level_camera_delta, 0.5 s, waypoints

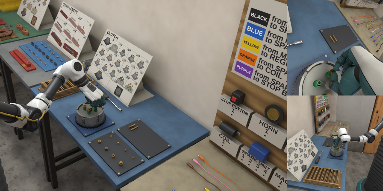R -167 895 1185, -2 100 7, 94 4 -35, 0, tips 18 35 107, 19 55 109, 6 45 62, -10 43 56, -22 42 51. Base. Camera 1852, 4 57 82, 100 -7 0

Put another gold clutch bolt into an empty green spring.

R500500500500515500508t500495500i499506500m500500502r500500501l500500500 B500500500
